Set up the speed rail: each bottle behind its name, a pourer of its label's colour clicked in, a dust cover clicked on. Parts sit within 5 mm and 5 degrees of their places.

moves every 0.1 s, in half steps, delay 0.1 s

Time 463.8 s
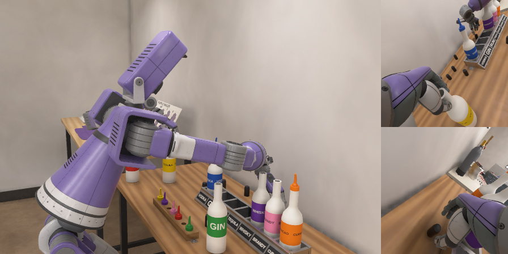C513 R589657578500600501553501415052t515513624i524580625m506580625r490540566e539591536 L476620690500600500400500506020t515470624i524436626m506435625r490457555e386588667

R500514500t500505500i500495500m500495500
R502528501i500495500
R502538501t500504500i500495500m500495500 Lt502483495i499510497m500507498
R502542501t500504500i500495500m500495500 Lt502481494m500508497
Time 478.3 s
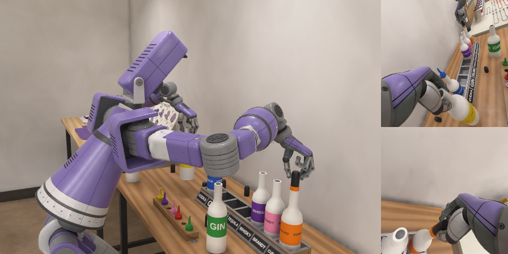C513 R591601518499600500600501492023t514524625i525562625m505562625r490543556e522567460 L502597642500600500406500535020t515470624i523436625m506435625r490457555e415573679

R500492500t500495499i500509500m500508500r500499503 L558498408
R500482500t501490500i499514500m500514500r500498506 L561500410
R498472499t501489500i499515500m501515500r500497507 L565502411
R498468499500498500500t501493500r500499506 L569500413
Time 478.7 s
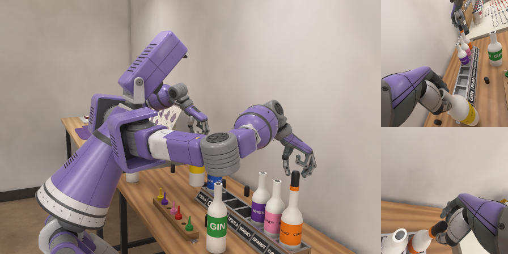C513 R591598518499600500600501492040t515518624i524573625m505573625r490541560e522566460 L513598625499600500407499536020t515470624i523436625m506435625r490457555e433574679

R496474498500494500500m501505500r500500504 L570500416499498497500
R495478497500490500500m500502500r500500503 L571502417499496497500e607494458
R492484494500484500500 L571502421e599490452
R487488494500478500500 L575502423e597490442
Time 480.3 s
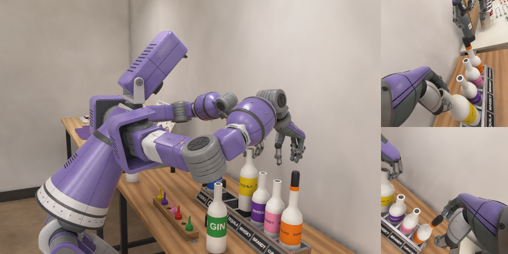C513 R580586513500600500584500554051t515514624i524580625m506580625r490540566e512567451 L562601576500600500406500533020t515470624i523436625m506435625r490457555e492572640

hold
hold
L497506501
L497514501
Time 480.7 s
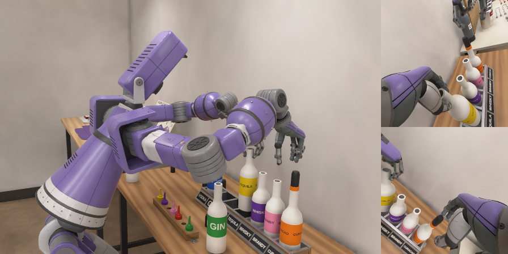C513 R580586513500600500584500554051t515514624i524580625m506580625r490540566e512567451 L562602576500600500406500533020t515470624i523436625m506435625r490457555e492573641

L497522501
L498522499
L500522500
L500518500
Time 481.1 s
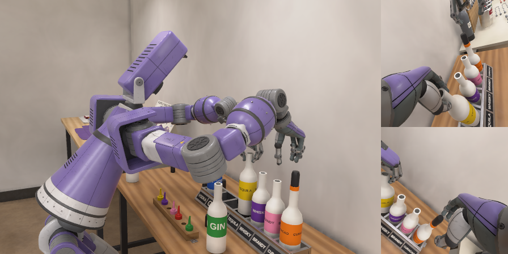C513 R580586513500600500584500554051t515514624i524580625m506580625r490540566e512567451 L561607576500600500406500533020t515470624i523436625m506435625r490457555e491576641

hold
L500500500
hold
hold
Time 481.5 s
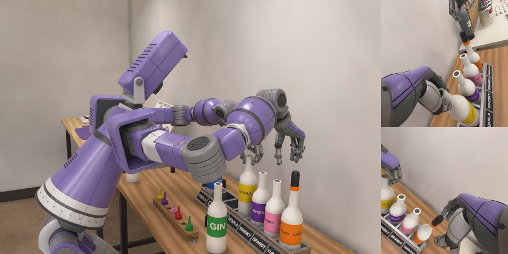C513 R580586513500600500584500554051t515514624i524580625m506580625r490540566e512567451 L561609576500600500406500533020t515470624i523436625m506435625r490457555e491577641

L500514500
L500532500
L497542501
L498538499e496516503
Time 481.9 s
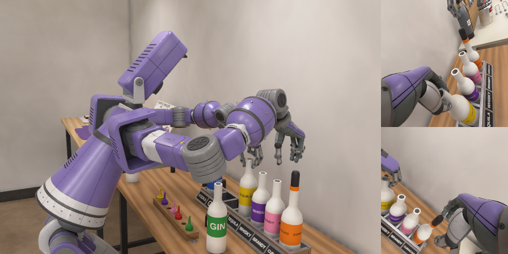C513 R580586513500600500584500554051t515514624i524580625m506580625r490540566e512567451 L561613576500600500406500533020t515470624i523436625m506435625r490457555e491579641

L498530499e496512505
L500520500e496510503
L500510500t503481494m500509496e501504498
hold
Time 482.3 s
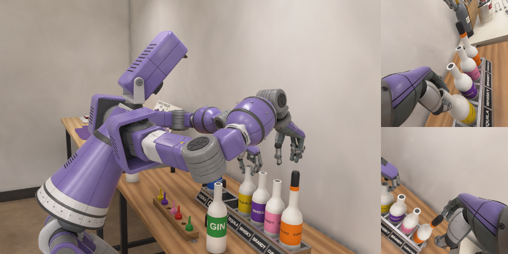C513 R580586513500600500584500554051t515514624i524580625m506580625r490540566e512567451 L561619576500600500406500533020t515470624i523436625m506435625r490457555e490582642

hold
Lt502485496i499509498m500507498
Lt500495499i500503499m500502499
Lt500501500i500499500m500499500
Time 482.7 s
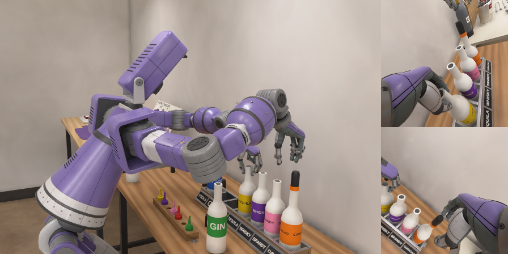C513 R580586513500600500584500554051t515514624i524580625m506580625r490540566e512567451 L561619576500600500406500533020t516471624i524436625m507435625r490457555e490582642

Lt500501500m500499500
Lt500501500i499498500m500498500
L500498500t500502500i500498500m500498500
L500488500t500506500i500494500m500494500r500501502
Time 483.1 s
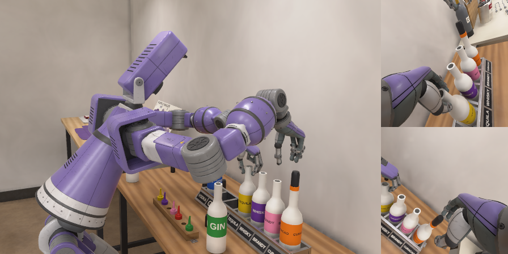C513 R580586513500600500584500554051t515514624i524580625m506580625r490540566e512567451 L561619576500600500406500533025t515473625i523434625m507433625r490457555e490582642

L500476500t500511500i500489500m500488500r500501505
L500464500t500512500i500488500m500487500r500502508
L497460501m500492500r500502507
L491462509499498502500m500498500r500501505
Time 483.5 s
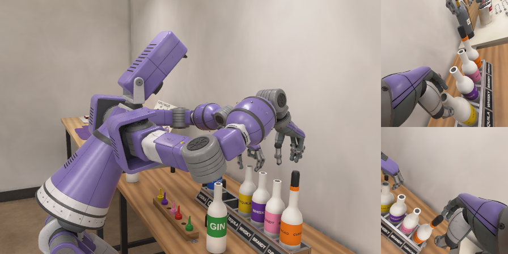C513 R580586513500600500584500554051t515514624i524580625m506580625r490540566e512567451 L561613576501600500406500533048t515484625i523422626m507420626r490459562e491580642

L482468518499496502500
L470476530500494500500r500500502
L460480541500492500500
L451484552500490500500e461490552
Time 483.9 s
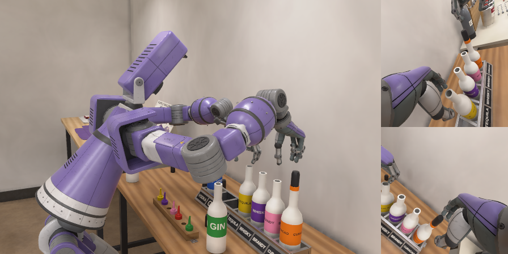C513 R580586513500600500584500554051t515514624i524580625m506580625r490540566e512567451 L557607581500600500405500530052t515487625i523420625m507420626r490460566e489577645

L440486560500490500500
L436490564502488501500
L434492563501488503500
L434494563499488502500
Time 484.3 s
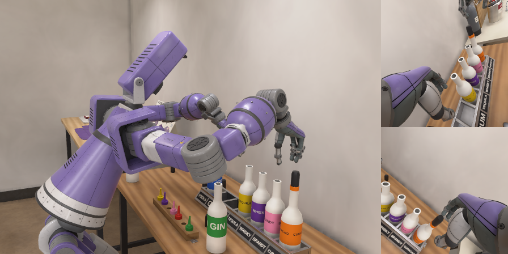C513 R580586513500600500584500554051t515514624i524580625m506580625r490540566e512567451 L543604595501600500402501521052t515487625i523420625m507420626r490460566e476576660

L434494563499488502500
L442494556499488502500e436490545
L451494547501490503500e445490536
L464494534502494501500
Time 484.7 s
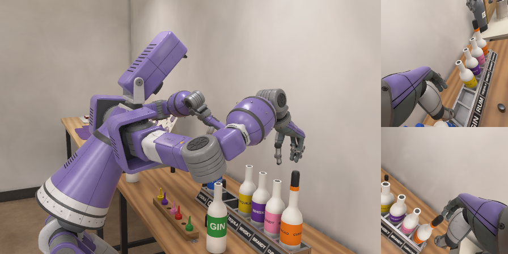C513 R580586513500600500584500554051t515514624i524580625m506580625r490540566e512567451 L530603607500600500401500513052t515487625i523420625m507420626r490460566e463575669

L475494524502496501500
L488496512
hold
hold
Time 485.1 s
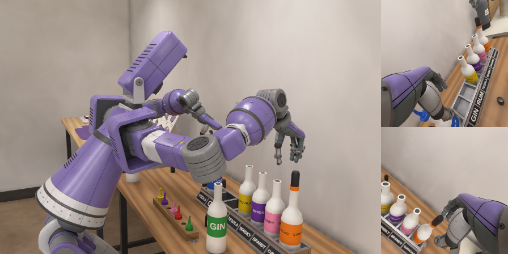C513 R580586513500600500584500554051t515514624i524580625m506580625r490540566e512567451 L527602610500600500401500511052t515487625i523420625m507420626r490460566e459575671

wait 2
B499501500
B496505500
B491512500
B485521500
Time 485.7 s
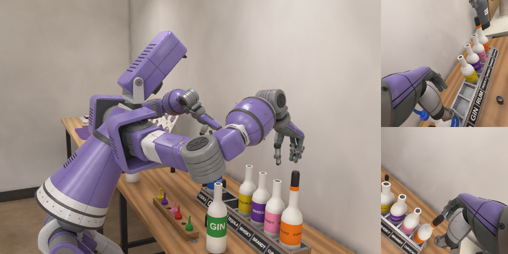C513 R579586513499600500584500554051t515514624i524580625m506580625r490540566e511567451 L526602610500600501401500511052t515487625i523420625m507420626r490460566e458575672

B480527501
L496500505498500499500 B478530501
B479530501
B482526500
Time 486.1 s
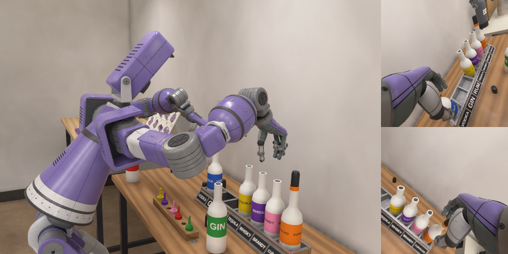C513 R566586521500600500584500554051t515514624i524580625m506580625r490540566e500567458 L513602617500600500401500511052t515487625i523420625m507420626r490460566e447575678

L503500499 B487519500
B493509500
hold
hold
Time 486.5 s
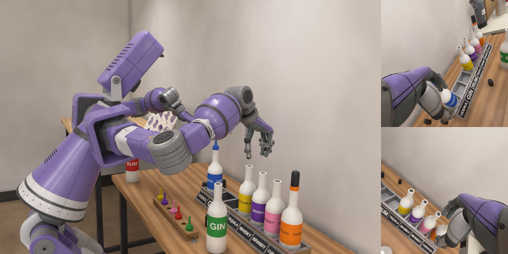C513 R559586525500600500584500554051t515514624i524580625m506580625r490540566e491567463 L505602622500600500401500511052t515487625i523420625m507420626r490460566e437575683

hold
hold
hold
hold
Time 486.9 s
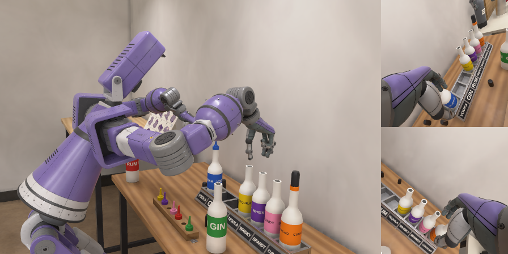C513 R559586525500600500584500554051t515514624i524580625m506580625r490540566e491567462 L506602621500600500401500511052t515487625i523420625m507420626r490460566e438575683

hold
hold
R497500501t500499500i500501500
R490506502500498500500t500498500i500502500m500502500
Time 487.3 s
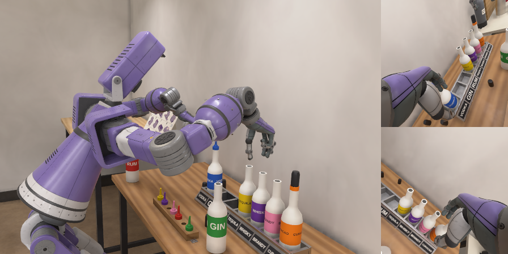C513 R559586525500600500584500554051t515513624i524580625m506580625r490540566e491567462 L506602621500600500401500511052t515487625i523420625m507420626r490460566e438575683

R480514504i500502500
R465524508500496500500
R453532510500494500500
R438540512500490500500
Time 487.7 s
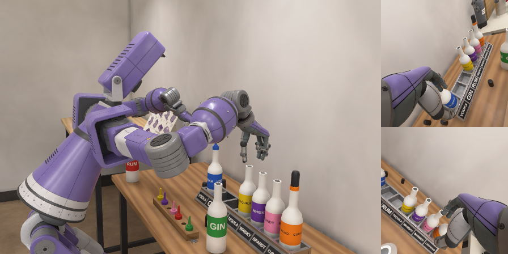C513 R553590526500600500583500556055t515512624i524582625m506582625r490540566e487568459 L506602621500600500401500511052t515487625i523420625m507420626r490460566e438575683

R430548515500490500500
R428550516500490500500
R426550515501490503500
R434544512501490503500
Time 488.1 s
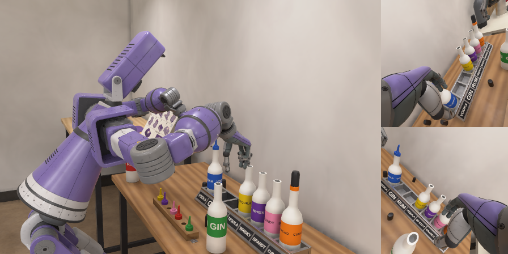C513 R540599529500600500579500562055t515512624i524582625m506582625r490540566e480570455 L506602621500600500401500511052t515487625i523420625m507420626r490460566e438575683

R446536511500492500500
R460528509500494500500
R472518507
R485510504501498503500
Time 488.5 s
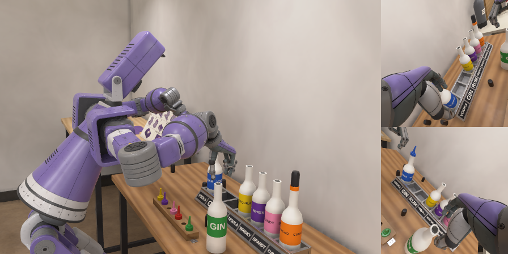C513 R529607531500600500575500566055t515512624i524582625m506582625r490540566e472571452 L506602621500600500401500511052t515487625i523420625m507420626r490460566e438575683

hold
R500500500500498500500
hold
hold
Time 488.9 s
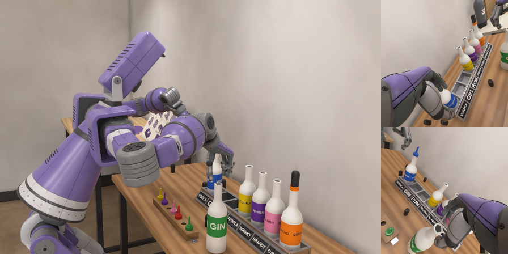C513 R528607531500600500575500566055t515512624i524582625m506582625r490540566e472571452 L506602621500600500401500511052t515487625i523420625m507420626r490460566e438575683

R501516498t500504500i500497500m500497500
R501534498t500506500i500495500m500495500
R501550498i500495500m500495500
R502554501t500504500i500495500m500495500e496506498
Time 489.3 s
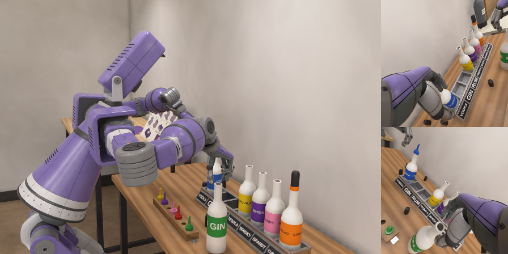C513 R528612531500600500575500566047t515516624i524578625m506579625r490540566e471571452 L506602621500600500401500511052t515487625i523420625m507420626r490460566e438575683

R500544500t500504500i500495500m500495500e498508499
R500530500i500495500m500495500
R500514500t500503500i500495500m500495500
Rt500503500i500495500m500495500
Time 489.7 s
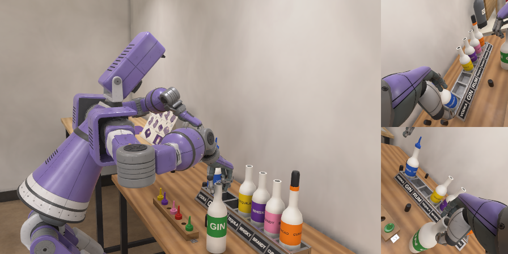C513 R528620531500600500575500566037t515520624i524572625m506573625r490540566e470572451 L506602621500600500401500511052t515487625i523420625m507420626r490460566e438575683

Rt500503500i500495500m500495500
Rt500504500i500495500m500495500
Rt500504500i500495500m500495500
Rt500504500i500495500m500495500
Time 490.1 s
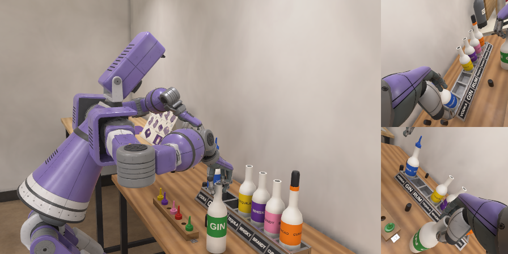C513 R528620531500600500575500566027t515524624i524566625m506566625r490540566e470572451 L506602621500600500401500511052t515487625i523420625m507420626r490460566e438575683

Rt500504500i500495500m500495500
Rt500501500i500501500m500495500
Rt500506499i499497499m500497499
Rt501514497i499493498m500495497r500500497
Rt501515496
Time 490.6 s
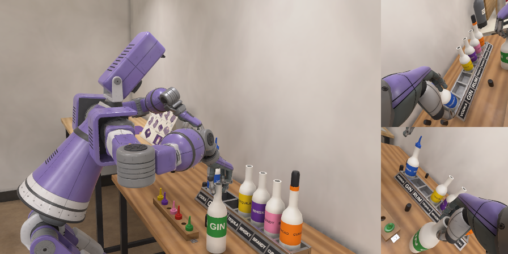C513 R528620531500600500575500566022t515526624i524563625m506562626r490540566e470572451 L506602621500600500401500511052t515487625i523420625m507420626r490460566e438575683

Rt501513496m500494497r500500497
Rt501515496i498491498m500492497r500500497 L499500502t500502500i500498500m500498500
R500490500r500500497 L488498510
R500480500m499491497r500500497 L477496520500498500500
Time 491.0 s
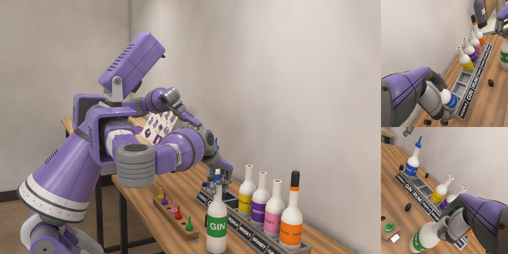C513 R528620531500600500575500566020t515527624i524563626m506563625r490540561e470572451 L506602622500600500401500511054t515487625i523419625m507419626r490460566e438575683

R500470500t501517496i499491497r500501497 L464494533500496500500
R501466503t501519495i499490497m499490496 L451492545500494500500
R503464512t502520494i498489496r500501498 L439490557500492500500
R505468527r500501498 L430490566500492500500e391488527
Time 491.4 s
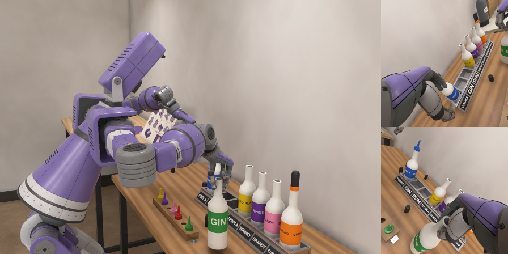C513 R528614532500600500575500566019t515527624i524562626m505562626r490541558e472572452 L495600631501600500400501507055t515488625i523418625m507418626r490460566e424575688

R507472546 L424490570499492502500
R510472561r500501499 L423488571499490502500
R513472578 L422490573499490502500
R514470589 L426490571500492500500
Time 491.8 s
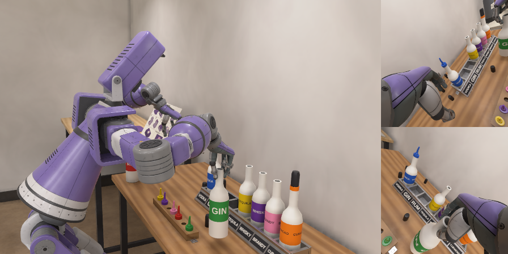C513 R530609542500600500575500566019t516527624i523562626m505562626r490542556e481570456 L481598644500600499400500501055t515488625i523418625m507418626r490460566e404572691

R515470596 L423490571502492501500
R516474599e591480578 L422488573502492501500
R517480597e580478583 L423492571499492502500e380480455
R518484600e573480589 L425494572499492502500e390484447
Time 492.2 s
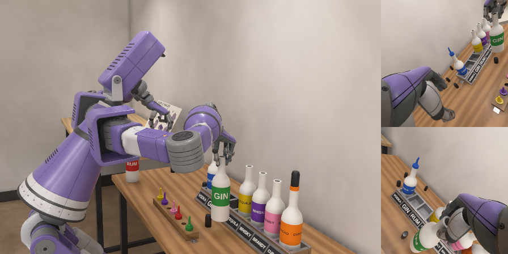C513 R534603562499600500575501567019t516527624i523562626m505562626r490542556e500568470 L465596659500600500400500495055t515488625i523418625m507418626r490460566e377569686

R517490602e565486594 L423500571500492500500e398492439
R517490602e556486592 L424506570500492500500
R517492602 L425516568500490500500
R517494602t500520494r500501499 L423524567500490500500
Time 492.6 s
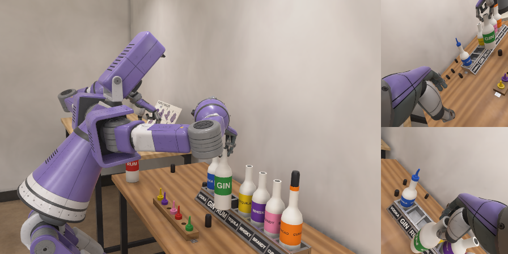C513 R538602586499600500575501566019t516527624i523562626m505562626r490542556e517564494 L448597675501600500401500489055t515488625i523418625m507418626r490460566e351566670

R517496602 L423530567500492500500
R516496599 L426534564499492502500e454506449
R515498587 L434532557501492503500
R512498571501502498500 L447526545502494501500
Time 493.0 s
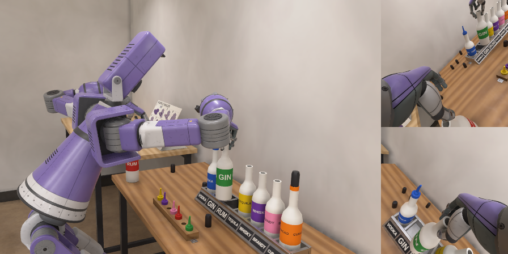C513 R541601604499600499575501566019t515527624i523562626m505562626r490543555e522563510 L434603687500600499401500483055t515488625i523418625m507418626r490460566e342565661

R510498552 L459520534
R507496537 L472514522500498500500
R504498520 L485508513
R501498507
